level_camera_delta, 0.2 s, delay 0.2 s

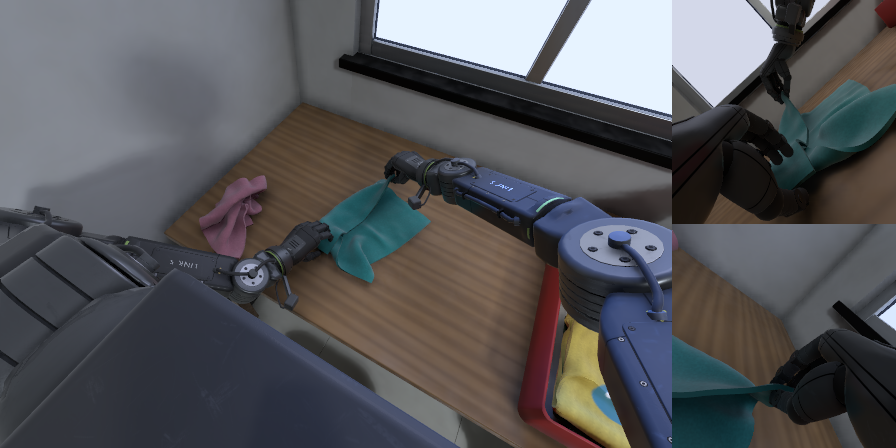R 138 544 501, -19 93 32, -50 -37 79, 0, tips 13 38 103, 18 48 105, 3 45 105, -11 42 102, -23 43 92. L -30 590 336, 38 82 42, -55 57 -61, 32, tips 12 -17 104, 18 -61 105, 3 -62 105, -11 -62 102, -23 -63 92. Base. Head 30 56. Camera 616, 0 83 56, 100 0 0

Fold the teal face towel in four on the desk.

R500500500t502517491i499488496m501494497r500501500l500500500 L510501511501500499500t500500500r500500500l500500500 B500500500
